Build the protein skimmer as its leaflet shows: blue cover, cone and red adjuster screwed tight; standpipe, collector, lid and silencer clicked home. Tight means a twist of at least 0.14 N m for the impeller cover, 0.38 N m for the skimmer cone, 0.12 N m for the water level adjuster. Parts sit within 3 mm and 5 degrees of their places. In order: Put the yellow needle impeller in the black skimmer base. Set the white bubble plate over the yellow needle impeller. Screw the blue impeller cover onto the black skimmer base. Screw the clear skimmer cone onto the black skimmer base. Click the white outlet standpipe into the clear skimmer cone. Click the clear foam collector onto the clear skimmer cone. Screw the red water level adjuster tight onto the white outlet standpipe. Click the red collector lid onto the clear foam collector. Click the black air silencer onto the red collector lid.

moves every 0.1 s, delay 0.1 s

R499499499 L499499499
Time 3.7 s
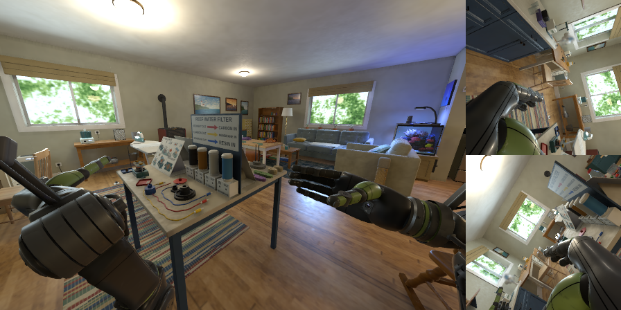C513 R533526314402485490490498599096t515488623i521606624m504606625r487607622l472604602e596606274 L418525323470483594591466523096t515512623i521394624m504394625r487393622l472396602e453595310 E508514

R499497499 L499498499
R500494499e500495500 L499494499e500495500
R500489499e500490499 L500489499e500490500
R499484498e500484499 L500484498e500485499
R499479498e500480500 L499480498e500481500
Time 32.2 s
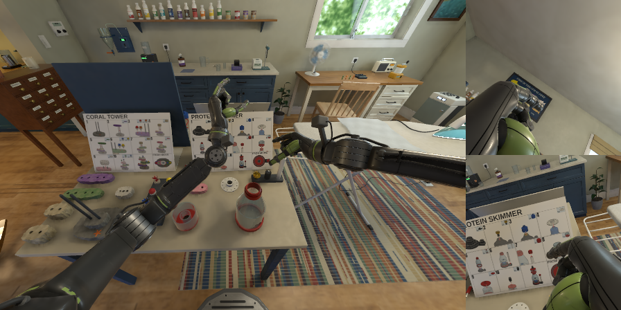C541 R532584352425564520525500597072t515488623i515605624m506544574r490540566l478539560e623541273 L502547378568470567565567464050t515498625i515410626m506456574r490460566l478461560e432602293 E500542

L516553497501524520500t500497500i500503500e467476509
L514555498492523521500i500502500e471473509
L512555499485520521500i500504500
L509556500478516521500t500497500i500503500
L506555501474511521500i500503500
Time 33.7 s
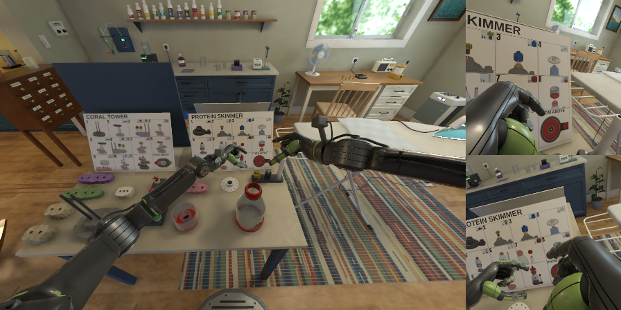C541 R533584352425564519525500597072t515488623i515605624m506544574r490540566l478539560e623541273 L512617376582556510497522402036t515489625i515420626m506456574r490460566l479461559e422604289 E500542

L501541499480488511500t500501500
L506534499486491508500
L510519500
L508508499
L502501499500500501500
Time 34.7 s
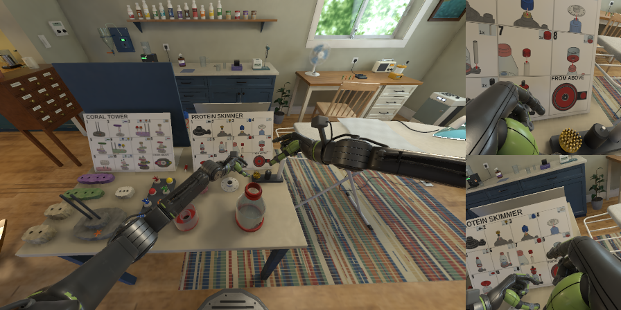C541 R532584352426564519525500597072t515488623i515605624m506544574r490540566l478539560e623541273 L516634375574567506508499400038t515489625i515417626m506456574r490460566l479461559e434607289 E500542

L517509497
L516510498501500500500
L515510499
L512510499
L508507499
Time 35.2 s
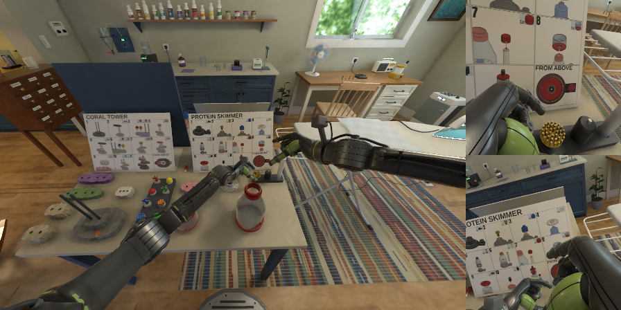C541 R532584352425564519525500597072t515488623i515605624m506544574r490540566l478539560e623541273 L525640375574567506508500400038t515489625i515417626m506456574r490460566l479461559e442609289 E500542

L504503499
hold
hold
Lt500495500i500504500
hold
Li500504500
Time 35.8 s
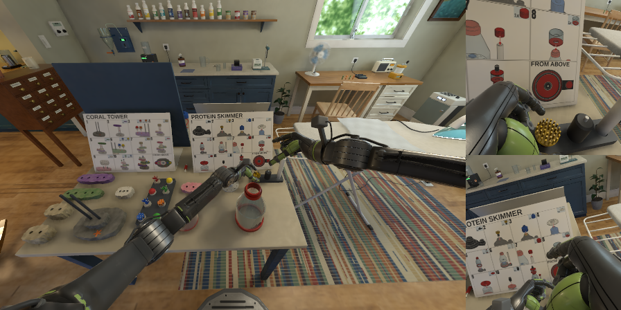C541 R532584352425564519525500597072t515488623i515605624m506544574r490540566l478539560e623540273 L527642375574567506508500400035t515488625i515419626m506456574r490460566l479461559e444609289 E500542

Lt500496500i500505500
Lt500496500i500505500
Li500506500
Lt500496500i500506500
Lt500495500i500506500
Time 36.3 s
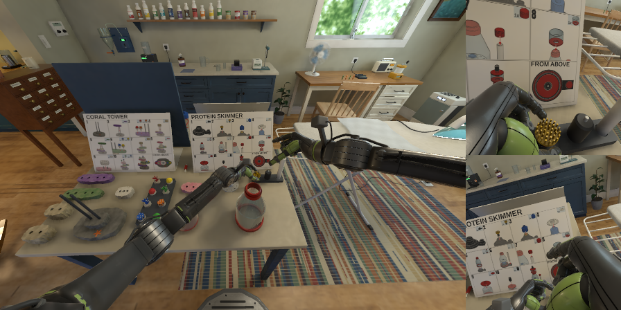C541 R532584352425564519525500597072t515488623i515605624m506544574r490540566l478539560e623541273 L527642375574567506508500400026t515482625i515426626m506456574r490460566l479461559e444609289 E500542

Li500506500
Lt500495500i500506500
Lt500499499i500502499
Lt500489498i501511497m500500499r500500499l500500499
Lt501480495i502520494m500500497r500500497l500500497
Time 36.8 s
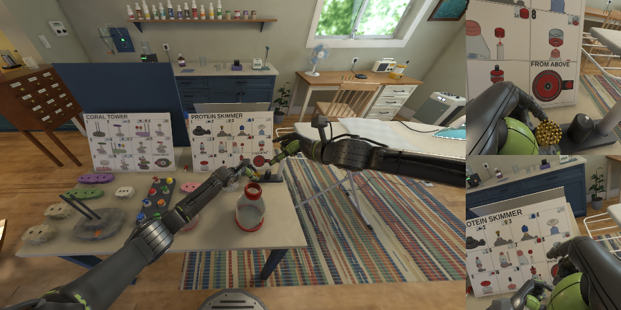C541 R532584352425564519525500597072t515488623i515605624m506544574r490540566l478539560e623541273 L527642375574567506508500400020t515478625i515431626m506456574r490460566l479461559e444609288 E500542

Lt502473492i503526491
Lm500500497r500500497
Lt503473492m500500497r500500497l501499498
Li505526491m500500497l501499498
Lm500500497r500500497l501499498
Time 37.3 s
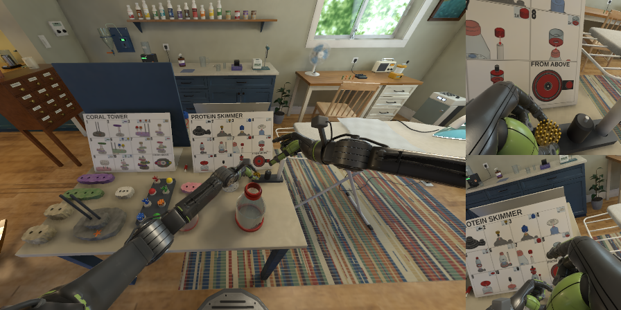C541 R532584352425564519525500597072t515488623i515605624m506544574r490540566l478539560e622541273 L527642375574567506508500400017t515476624i515432625m506456570r490460562l479460556e444609288 E500542

Lm500500497r500500497l500500498
hold
Lt503474492m500500497r500499497l500500498
hold
Lt504474492m500500497l500499498
hold
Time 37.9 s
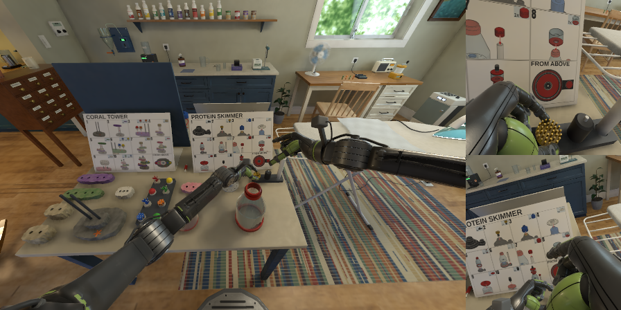C541 R532584352425564519525500597072t515488623i515605624m506544574r490540566l478539560e623541273 L527642375574567506508500400017t515476624i518433626m506456564r490459557l479460552e444609288 E500542

Lm500499498r499499499
hold
hold
Lt505474492r500498499l500499500
hold
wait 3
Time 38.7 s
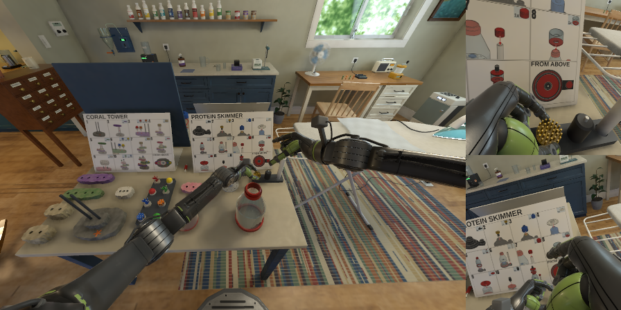C541 R532584352425564519525500597072t515488623i515605624m506544574r490540566l478539560e623541273 L527642375574567506508500400018t516476624i518433626m506455562r490457556l478458551e444609288 E500542

hold
hold
hold
hold
hold
hold
hold
hold
Lt505474492
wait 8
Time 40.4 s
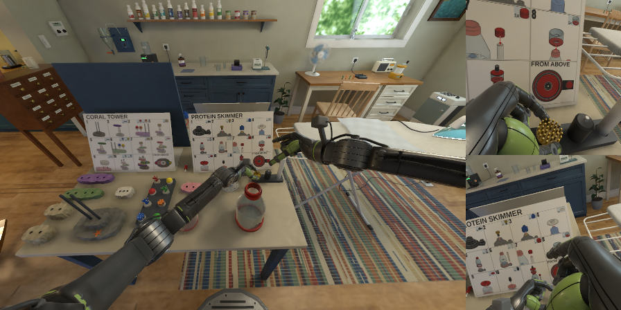C541 R532584352425564519525500597072t515488623i515605624m506544574r490540566l478539560e623540273 L527642375574567506508500400018t518476624i518432626m506455562r490457556l478458551e444609288 E500542

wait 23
L499491499
R498500499499499500500t500503501i500498501 L498482498
R495505502496497499500 L493470497500499500500
R491511505493495499500t500504501i500495501 L485464495
R488517508490493499500t500504501i500492502r500500499 L476470494500498500500
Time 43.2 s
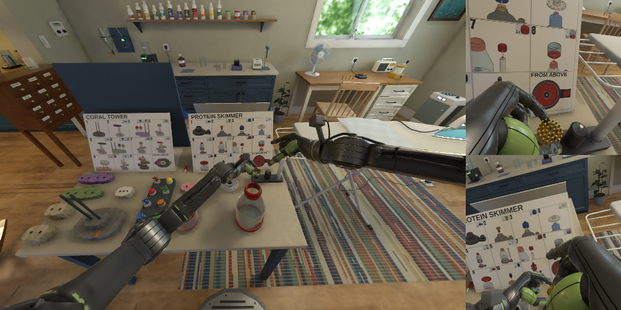C541 R531586352425565515522504597069t515490624i515604624m506544574r490540566l478539560e621539275 L525633374574567507509500400018t518476624i518433626m506455562r490457556l478458551e442608289 E500542

R485522511488492499500t500515503i500482503m500500497r500500498l501500498 L470480492500497500500
R484524512489491498500t500504500i500498500m500500499r500501500l501500500 L468486491499496500500e474503494
R481530515493488497500t500503500i500499500l501500500e475505531 L461493490499496500500e469504489
R477538518498485497500t500495498i500506498m500500502r500500501e477529533 L452502487500495500500e464506481
R475545518503483497500t499501500i500497500m500500501e476541531 L448508486500495500500
